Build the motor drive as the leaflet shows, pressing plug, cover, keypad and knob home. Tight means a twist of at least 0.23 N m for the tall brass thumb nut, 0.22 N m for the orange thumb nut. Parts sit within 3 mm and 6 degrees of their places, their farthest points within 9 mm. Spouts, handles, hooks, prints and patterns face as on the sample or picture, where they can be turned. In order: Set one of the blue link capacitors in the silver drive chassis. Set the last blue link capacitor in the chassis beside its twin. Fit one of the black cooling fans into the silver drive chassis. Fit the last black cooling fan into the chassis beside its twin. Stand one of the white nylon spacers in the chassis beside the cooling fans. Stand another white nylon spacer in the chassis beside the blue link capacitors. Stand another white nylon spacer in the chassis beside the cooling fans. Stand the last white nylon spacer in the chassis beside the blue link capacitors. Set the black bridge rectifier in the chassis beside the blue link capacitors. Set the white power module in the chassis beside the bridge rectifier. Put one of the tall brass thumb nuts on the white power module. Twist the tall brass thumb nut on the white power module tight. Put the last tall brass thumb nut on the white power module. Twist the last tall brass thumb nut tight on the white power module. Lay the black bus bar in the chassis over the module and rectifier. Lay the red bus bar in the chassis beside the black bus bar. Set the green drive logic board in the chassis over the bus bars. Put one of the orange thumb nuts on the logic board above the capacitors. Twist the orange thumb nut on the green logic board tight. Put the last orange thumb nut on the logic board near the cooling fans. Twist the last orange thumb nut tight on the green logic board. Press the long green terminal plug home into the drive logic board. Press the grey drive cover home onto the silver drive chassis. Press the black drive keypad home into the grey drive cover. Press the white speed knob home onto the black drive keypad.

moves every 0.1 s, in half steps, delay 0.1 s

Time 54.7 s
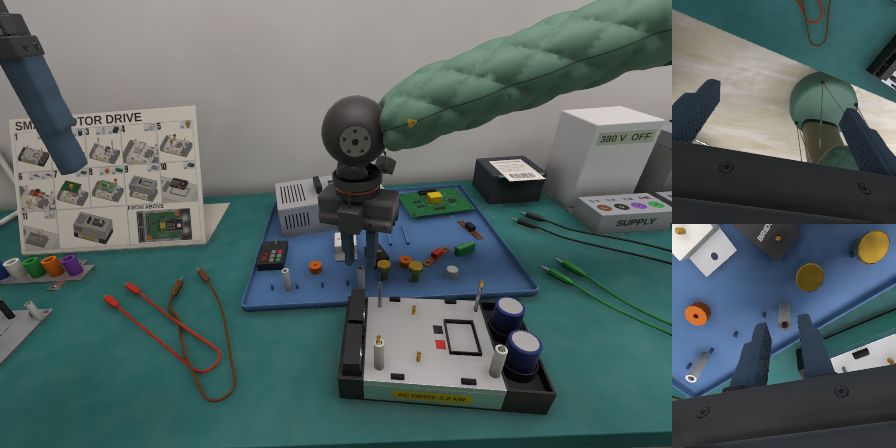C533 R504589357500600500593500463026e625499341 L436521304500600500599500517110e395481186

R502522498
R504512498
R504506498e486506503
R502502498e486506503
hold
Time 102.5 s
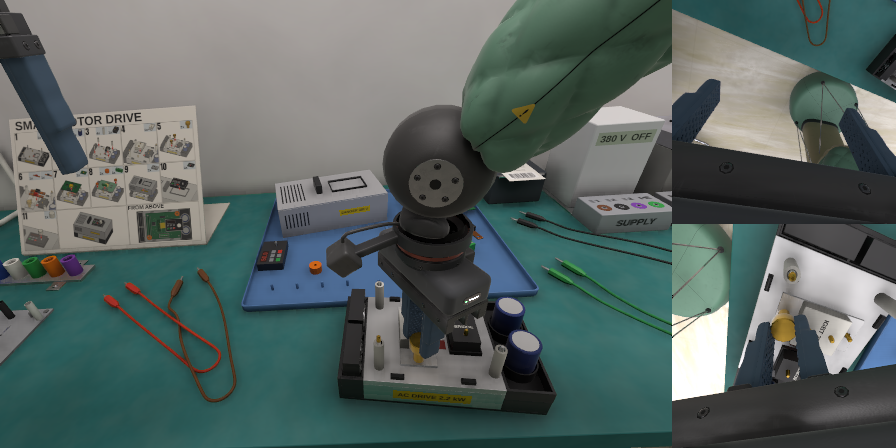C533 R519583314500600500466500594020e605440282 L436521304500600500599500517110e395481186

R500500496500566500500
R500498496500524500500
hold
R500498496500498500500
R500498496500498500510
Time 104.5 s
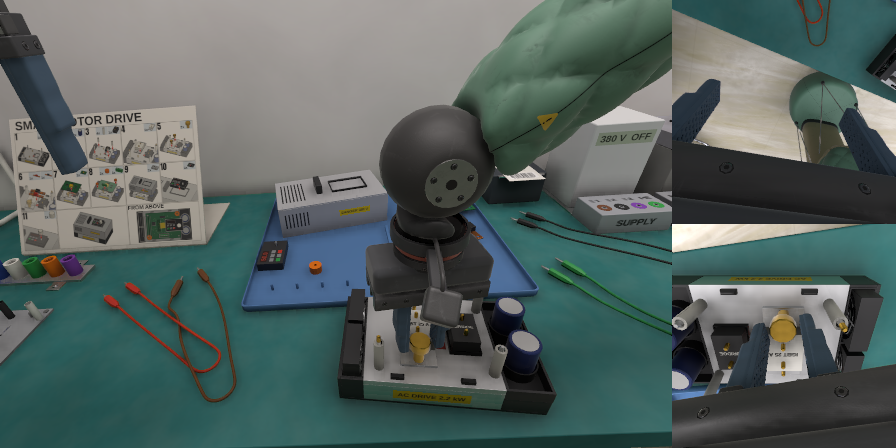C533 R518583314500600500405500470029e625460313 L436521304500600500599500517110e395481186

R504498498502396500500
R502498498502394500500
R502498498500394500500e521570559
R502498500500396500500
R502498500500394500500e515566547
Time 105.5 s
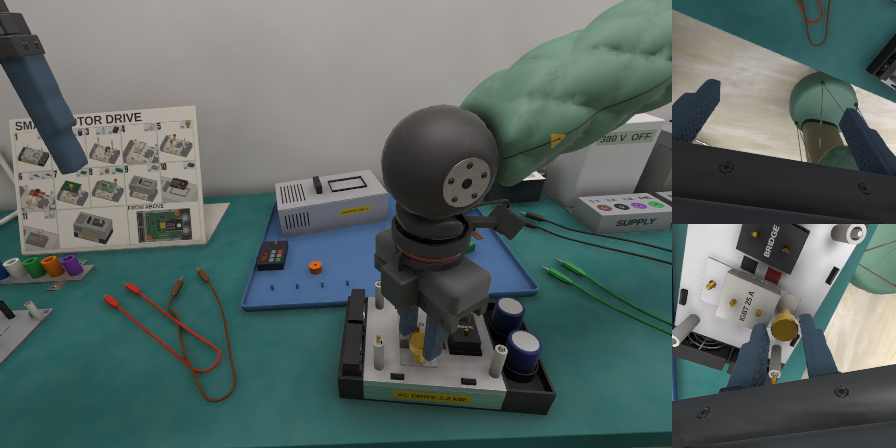C533 R518583314500600501559500420029e636489335 L436521304500600500599500517110e395481186

R502498498500394500500
R504498498500396500500e501552526
R504498498500394500500
R502498498500396500500e497550522
R502498498500400500500
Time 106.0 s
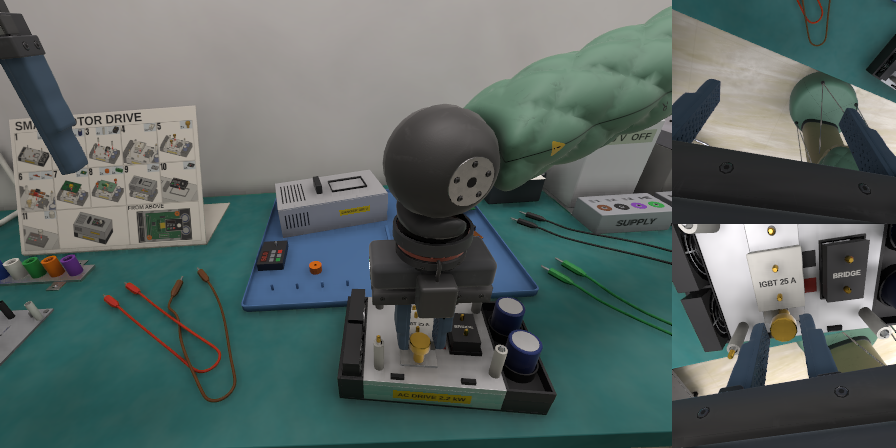C533 R518583314500600500598500518029e639505343 L436521304500600500599500517110e394481186

R502496500500436500500
R502498500500476500500
R502498498
R502498496500500500471
hold
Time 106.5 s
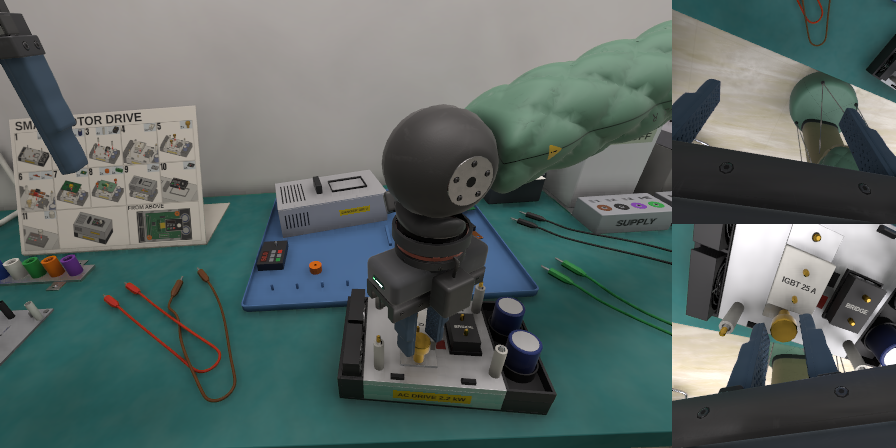C533 R518583314500600500589500545029e639509345 L436521304500600500599500517110e394481186

hold
hold
R502498500500506500500
R502498500500540500500e494484494
R502498500500580500500
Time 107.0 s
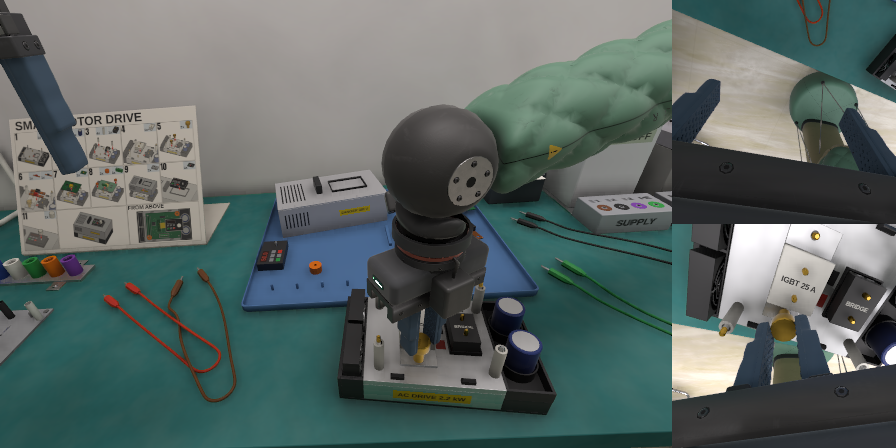C533 R518583314500600500594500534021e639507344 L436521304500600500599500517110e394481186

R502498500500598500500e491462484
R502498500500602500500
R502498500500604500500e489458481
R502498500500604500500
R502498498500604500500e485454477
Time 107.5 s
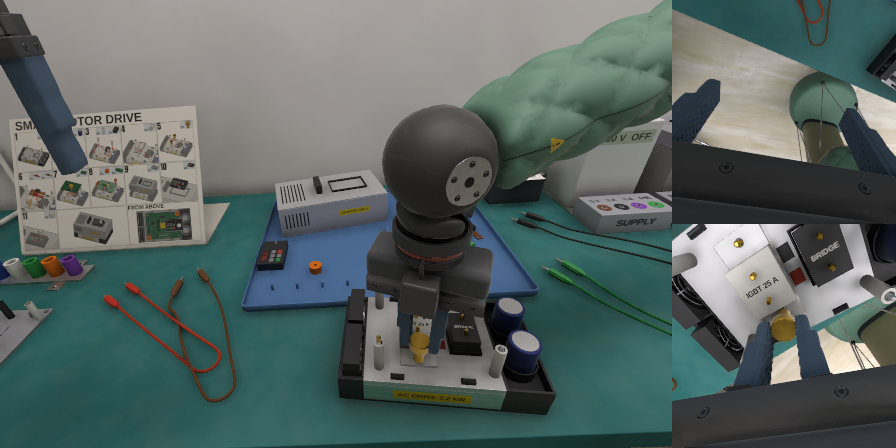C533 R518583314500600500582500443021e638495339 L436521304500600500599500517110e395481186

R502498498500604500500
R502498498500602498500
R502498498500602498500e478450471
R502498498500602498500
R502498498500602498500e474450467
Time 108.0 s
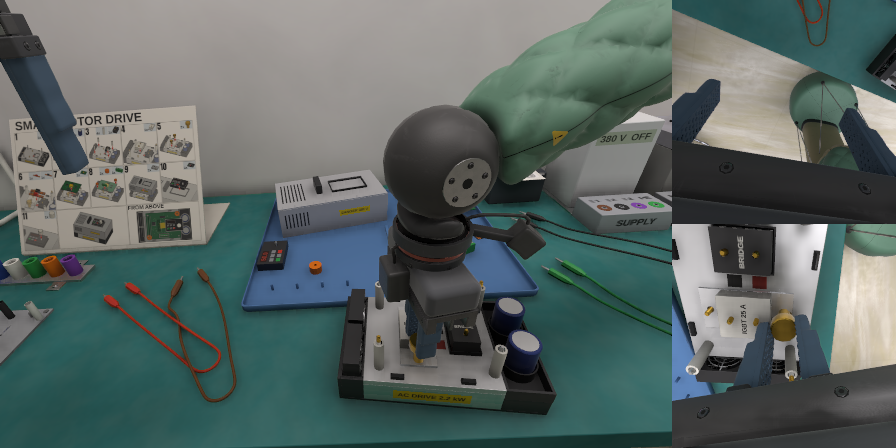C533 R518583314500600500508500400021e636484332 L436521304500600500599500517110e395481186

R502498498500600500500
R502498498500600500500e472450464
R502498498500602500500
R502498498500604500500e463446454
R502498498500602500500
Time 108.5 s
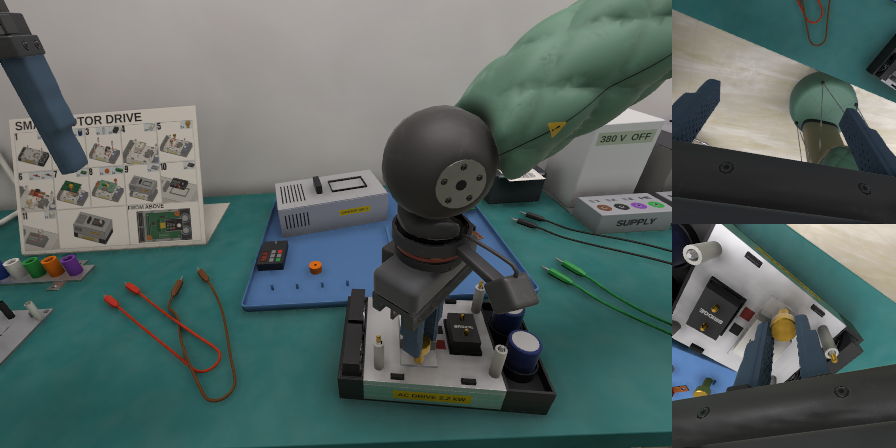C533 R518583314500600500422500437021e630468321 L436521304500600500599500517110e395481186

R502498496500602500500e457448448
R502498496500602500500
R502498496500602500500e448450439
R500498496500600500500
R500500496500600500500
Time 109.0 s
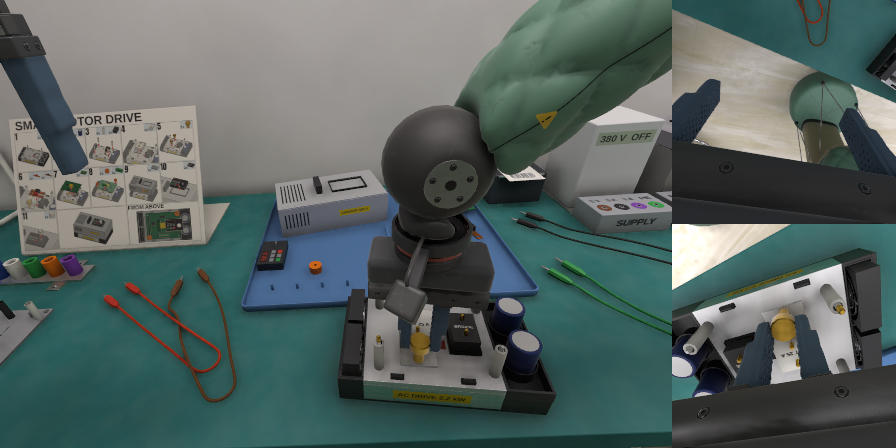C533 R518583314500600500407500538021e617450300 L436521304500600500599500517110e395481186

R500500496500604500500
R500500496500604500500
R500500496500600500500
R500500496500600500500
R500500496500600500500
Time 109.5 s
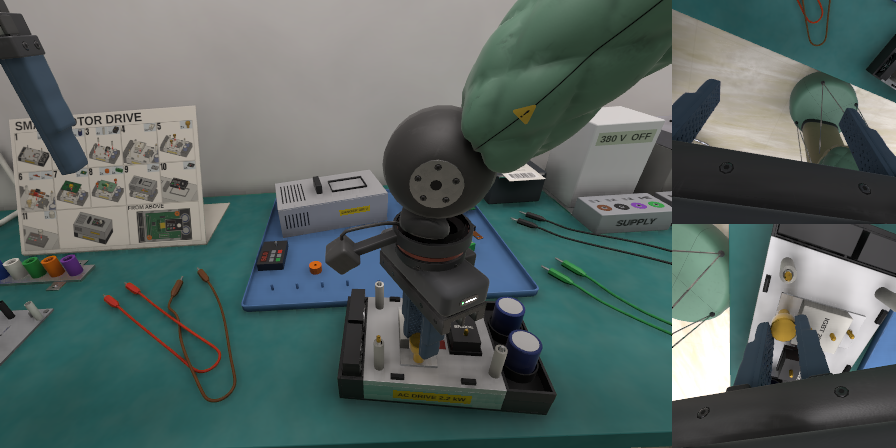C533 R519583314500600500471500596021e605440283 L436521304500600500599500517110e395481186

R500500496500596500500
R500500496500562498500
R500500496500524498500
hold
hold
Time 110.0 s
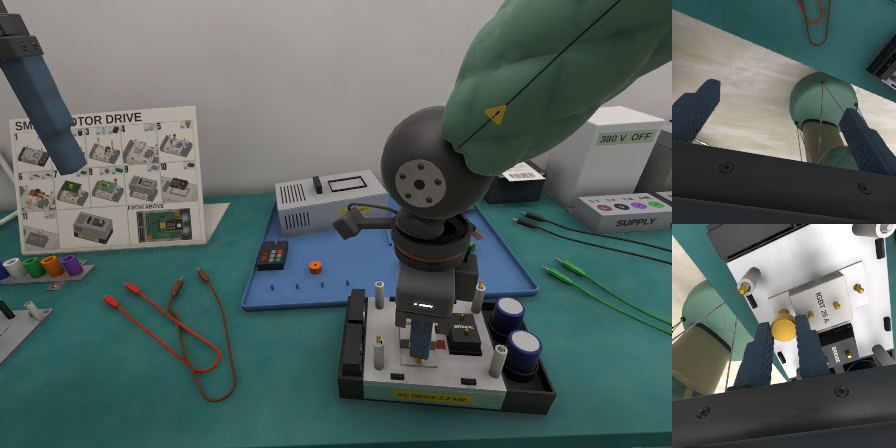C533 R519583314500600500528500596021e593436267 L436521304500600500599500517110e395481186

R500500496500498502510
R500500496500498502508
hold
hold
R502496498500494500500
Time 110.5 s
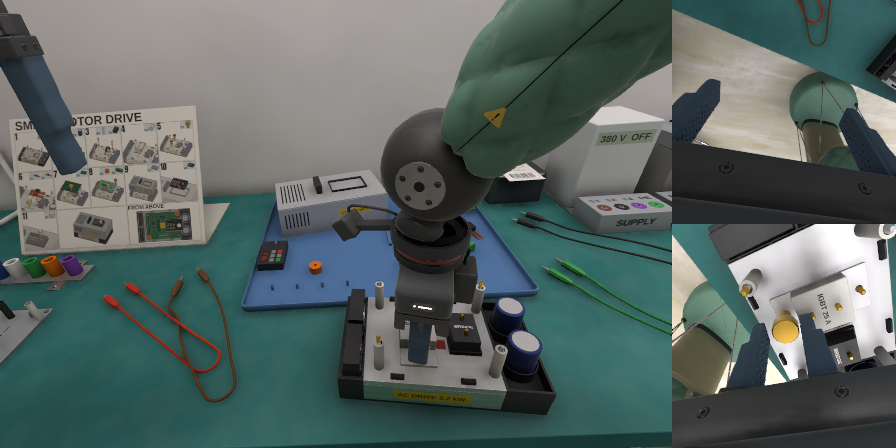C533 R518583314500600500527500596029e593436267 L436521304500600500599500517110e395481186

R502496498500458500500
R502496498500416500500
R504498500500396500500
R504498500500392500500e560538599
R502498498500394500500
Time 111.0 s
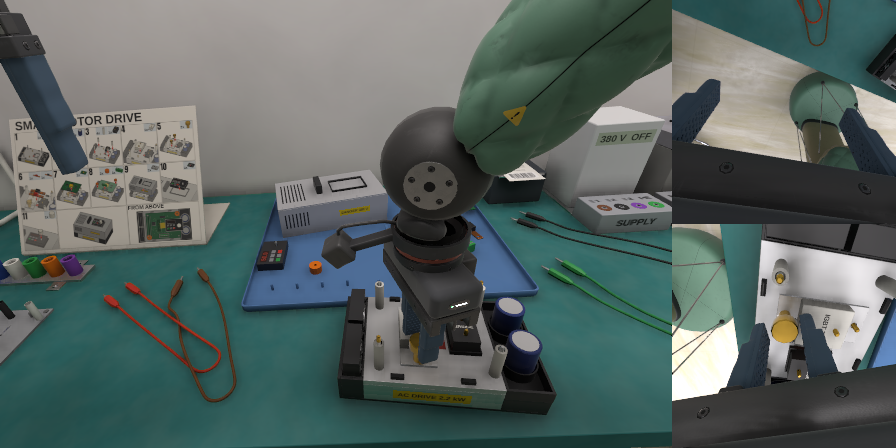C533 R518583314500600500465500594029e602439279 L436521304500600500599500517110e395481186

R502498498500394502500
R502498498500392502500
R502496498500392500500
R502496498500392500500
R502498498500394500500
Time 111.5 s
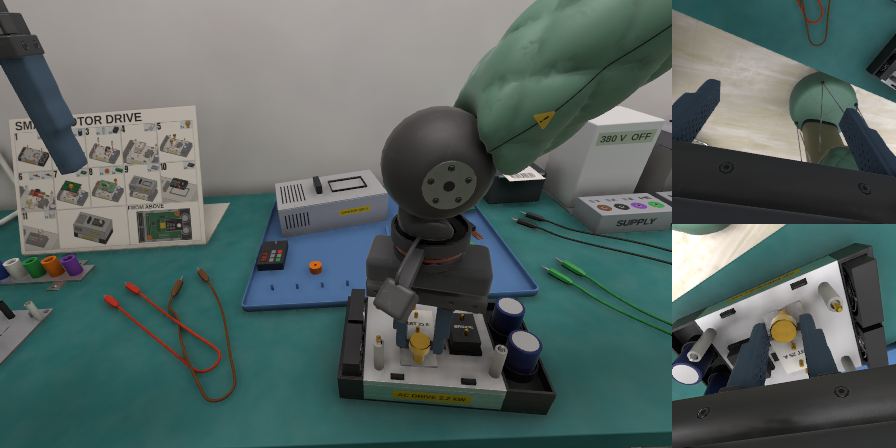C533 R518583314500600500400500507029e622455307 L436521304500600500599500517110e395481186

R502498500500394500500e532566570
R502498498500394502500
R502498498500394502500
R504498498500394500500e521568559
R502498498500392500500
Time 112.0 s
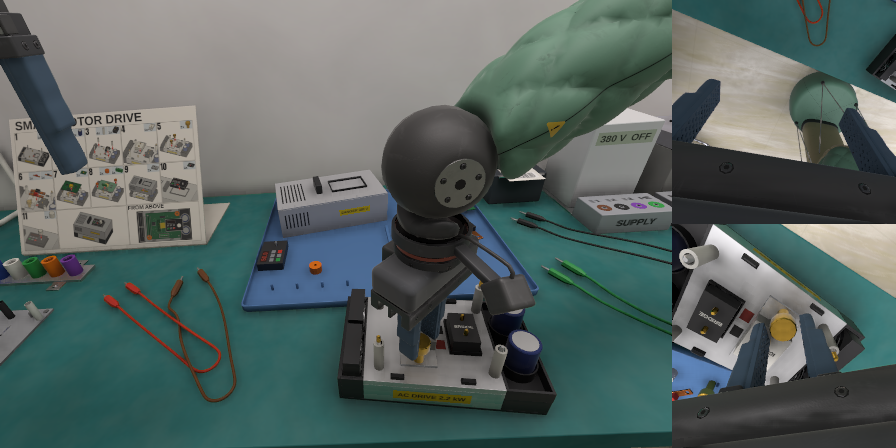C533 R518583314500600500434500425029e630468321 L436521304500600500599500517110e395481186

R502498498500392500500e515566551
R502498498500394500500
R502498498500392502500e510564541
R502498498500392502500
R504498498502394500500e506560536
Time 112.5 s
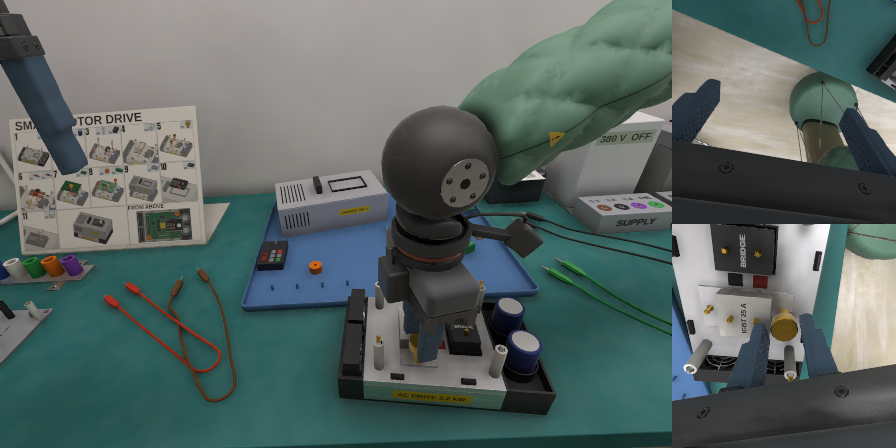C533 R518583314500600500530500404029e636485333 L436521304500600500599500517110e395481186

R504498498500392500500
R502498498500392500500e502556530
R502498500500392500500
R502498498500394500500e499552524
R502498498500394500500
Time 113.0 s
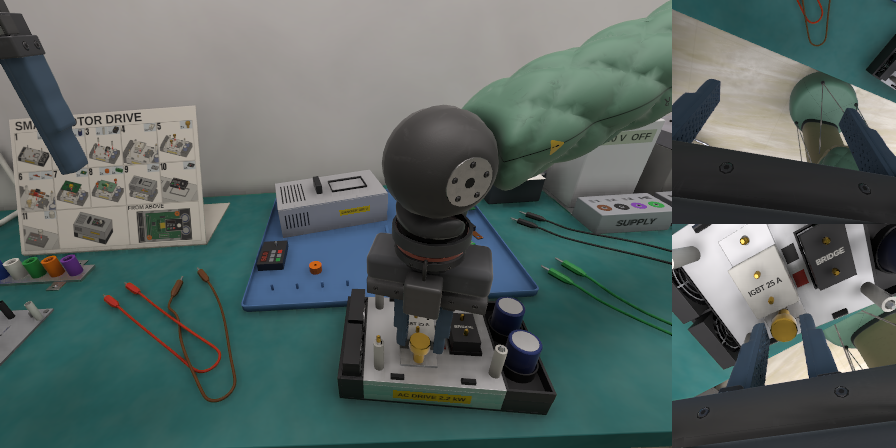C533 R518583314500600500597500477029e638500341 L436521304500600500599500517110e394481186

R502496498500394500500e497550522
R502498498500392500500
R502498500500398500500e497546518
R502498500500436500500
R502496498500476500500
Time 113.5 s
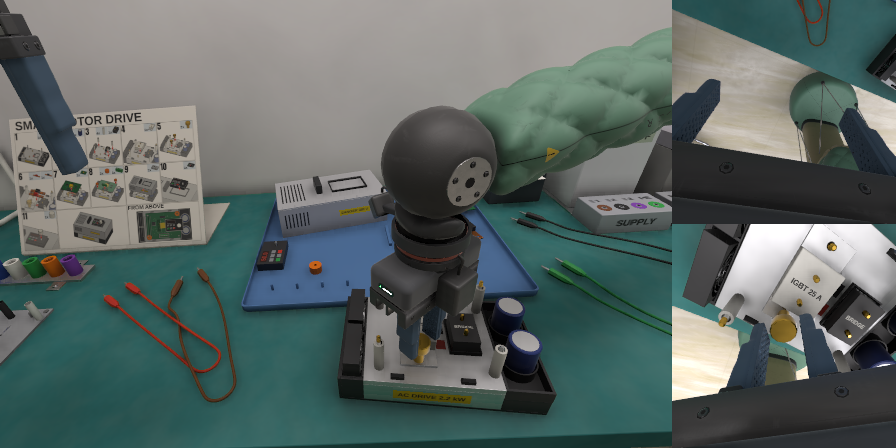C533 R518583314500600500573500569029e639513346 L436521304500600500599500517110e394481186

hold
R502498498502500500496
hold
R504498498500500500496
R504498498500500502496
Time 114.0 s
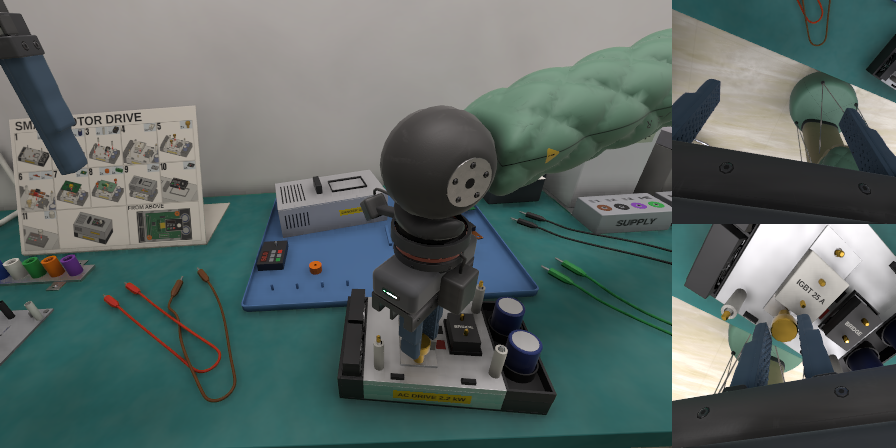C533 R518583314500600500571499570025e639513346 L436521304500600500599500517110e395481186

hold
R502498500500500500496
hold
R502498500500502500496
R502498500500506500505
R502498500500542500500
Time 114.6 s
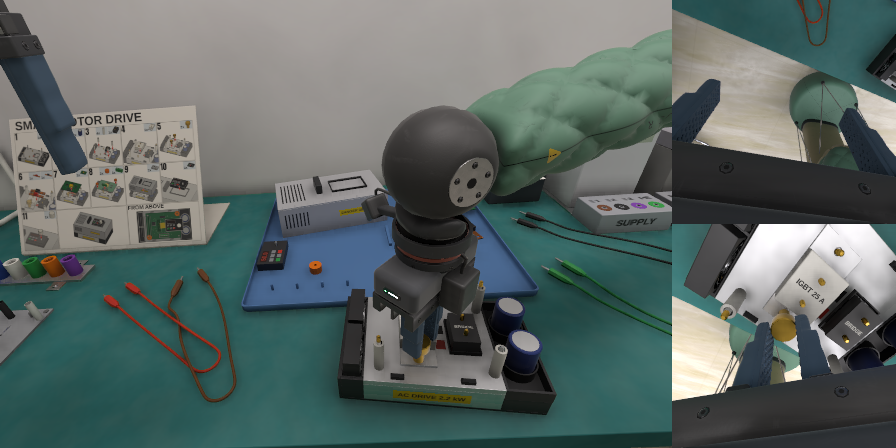C533 R518583314500600500572500570022e639513346 L436521304500600500599500517110e395481186

R502498498500584500500e493470490
R502498498500606500500
R502498498500608500500e493460484
R502498498500606500500
R502498498500610500500e491456480
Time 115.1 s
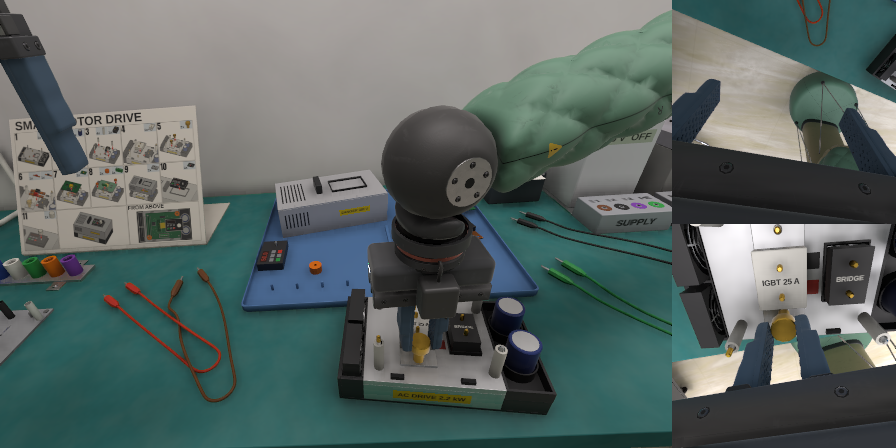C533 R518583314500600500600500494022e639505343 L436521304500600500599500517110e394481186

R502498498500610500500
R502498498500606500500e485454479
R502498498500606500500
R502498498500610498500e480450473
R502498498500610498500
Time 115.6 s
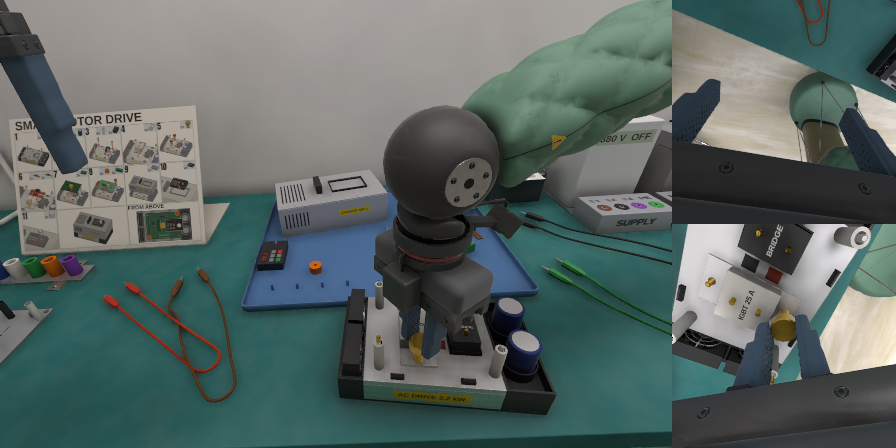C533 R518583314499600500545500411022e637491337 L436521304500600500599500517110e394481186

R502498498500606500500e478452471
R502500498500606500500
R502500498500610500500e472446464
R502500498500610500500
R502500498500612500500e465442454
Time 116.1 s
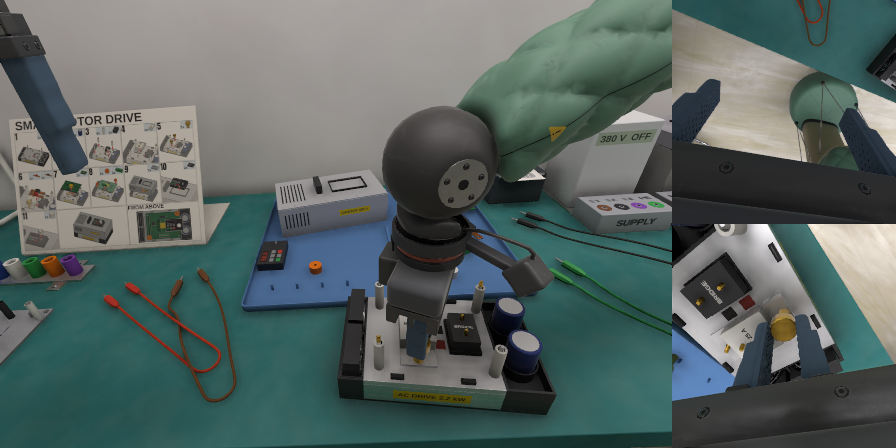C533 R518583314500600500447500415022e633475327 L436521304500600500599500517110e394481186

R502500496500610500500
R502500496500612500500
R502500496500612500505e451442441
R502500496500614500500
R502500496500612500500
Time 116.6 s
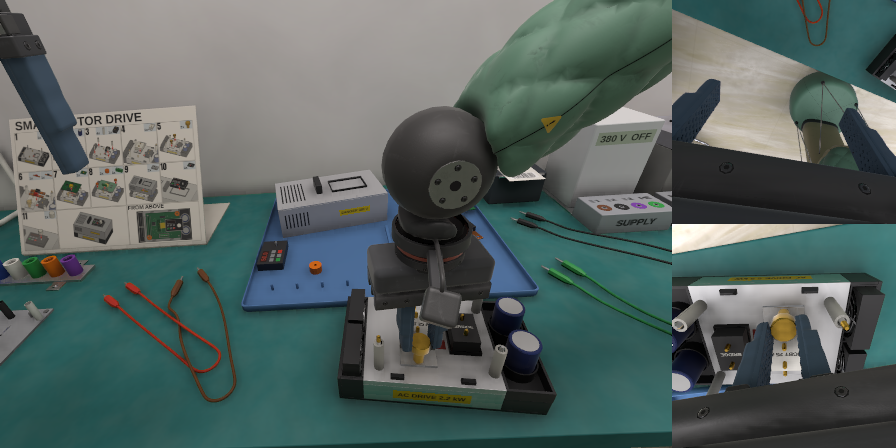C533 R518583314500600500400500502022e624458311 L436521304500600500599500517110e394481186

R500500498500610500500
R502500498500612500500
R502500500500612500500
R502500498500610500500
R502500498500614500500
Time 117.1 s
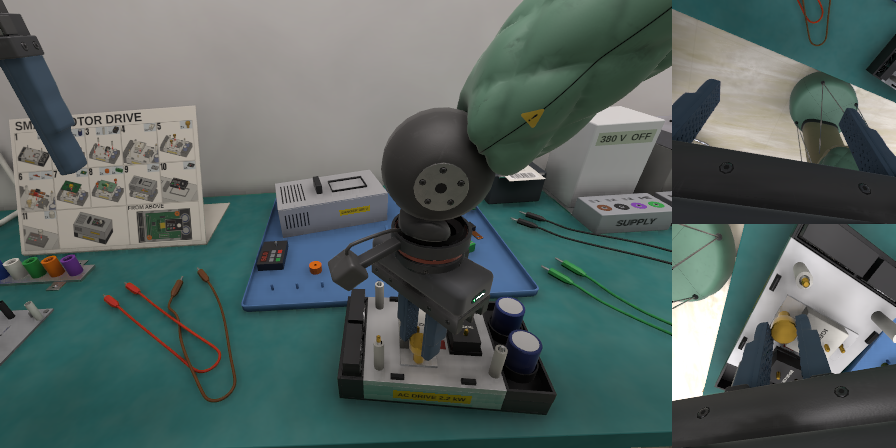C533 R518583314500600500450500587023e610443290 L436521304500600500599500517110e395481186

R504500498500614500500
R504500498498606500500
R504500496498572500500
hold
R504500496500506500500
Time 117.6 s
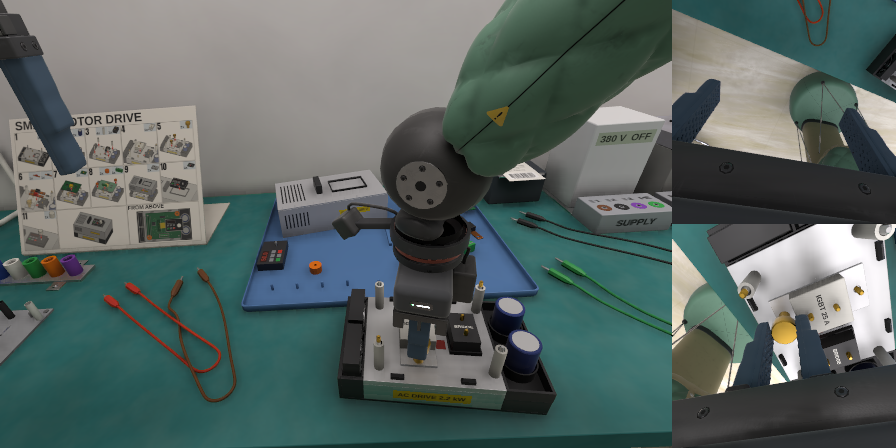C533 R518583314500600501530500595022e594436269 L436521304500600500599500517110e395480186

hold
R504500496498502498510
R504500496498500498509
hold
R502498498500500500500
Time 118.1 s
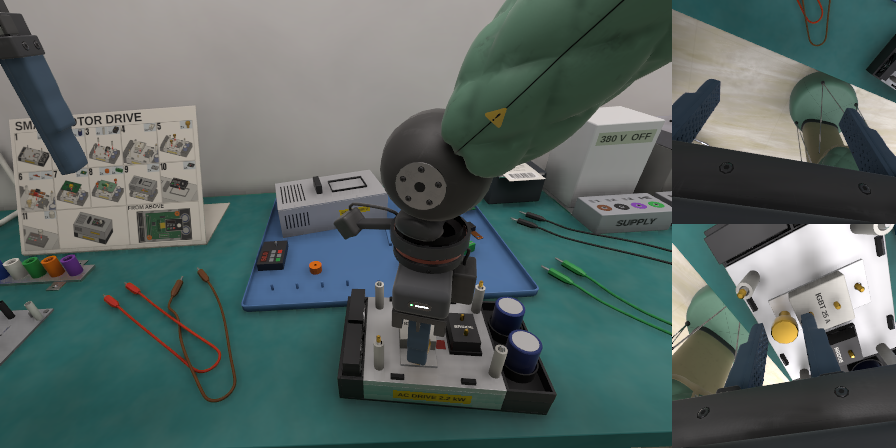C533 R518583314500600500531500595031e593436269 L436521304500600500599500517110e395481186

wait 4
R502500498
hold
hold
R502486500500496500500
R502472504500490500500
R507468518500472502500
R510476531500454502500
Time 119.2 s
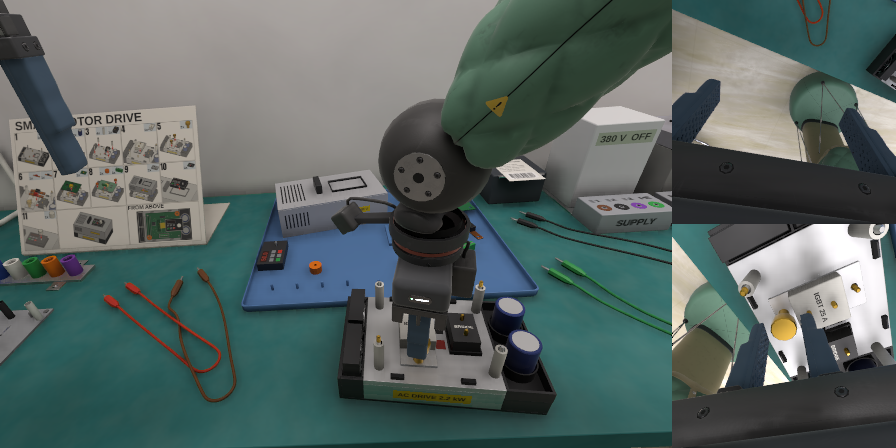C533 R518580315500600500525500597031e598435270 L436521304500600500599500517110e395481186

R513486543500438500500
R511492549500430500507
R511496553500424500500e556546599
R513498551500426500500e573564618
R513500551502426500500e573572616
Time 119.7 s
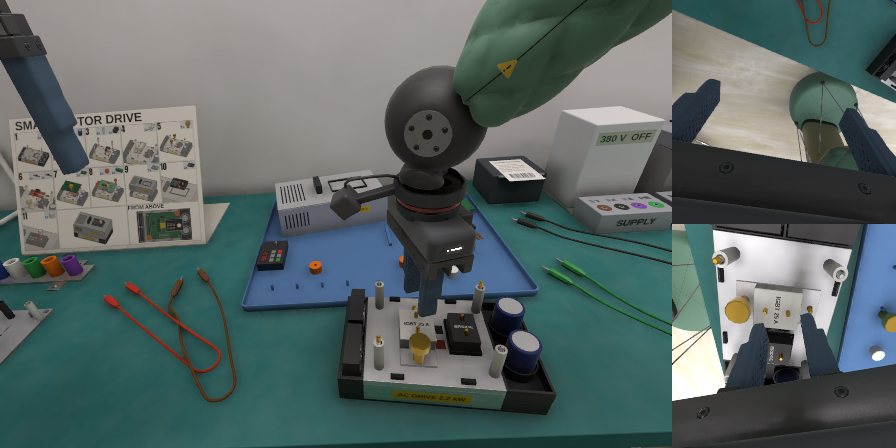C533 R520577327500600500470500595037e611442287 L436521304500600500599500517110e395481186

R513504553502426500500e554568595
R513506551500424500500e541566580
R511506549500424500500
R511508551500424502500
R513510551500426502500
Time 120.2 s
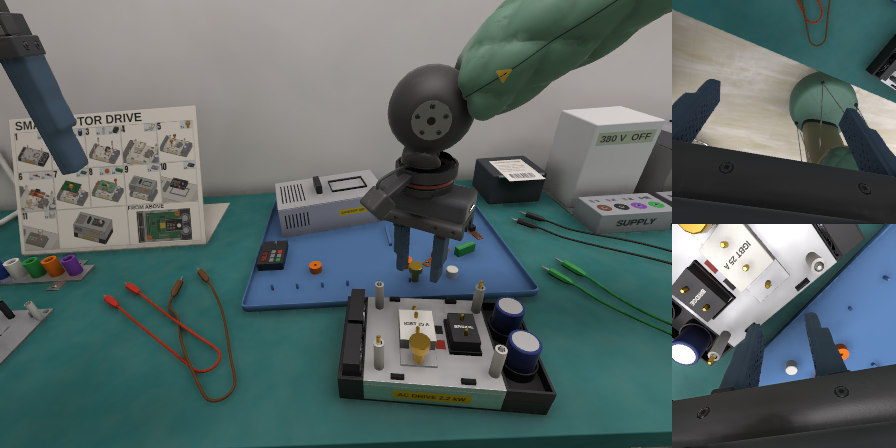C533 R523579341500600500414500551038e628459312 L436521304500600500599500517110e395481186

R515514551502428500500
R513516551502426500500
R511516545500434500500e513560547
R510518535500446500500
R507518524502462500500
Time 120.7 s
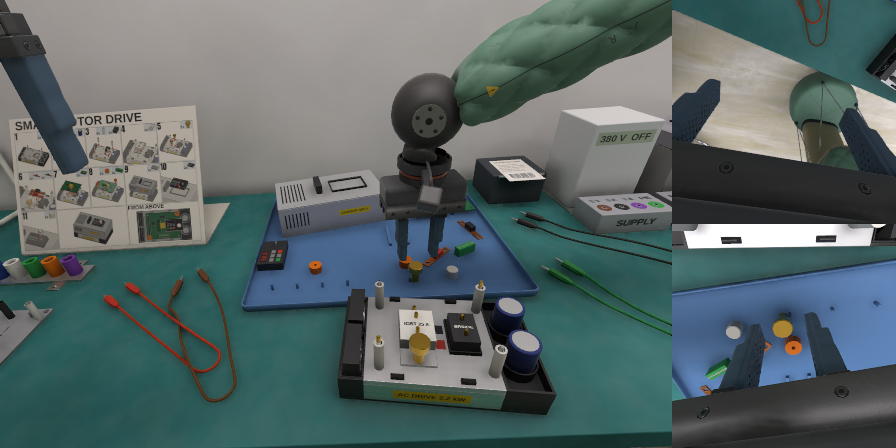C533 R526584357500600499402500480038e638478328 L436521304500600500599500517110e394481186

R505518514502476502500
R502508506500488502500
hold
hold
R502498498
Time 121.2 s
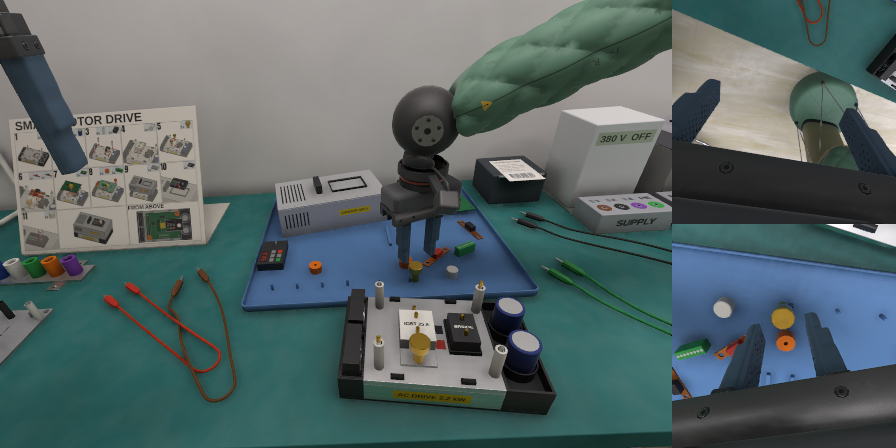C533 R527587360500600500407500464038e639481330 L436521304500600500599500517110e394481186

R502500498
R504506500
R504514502
R504518500
R502518498
R502514498
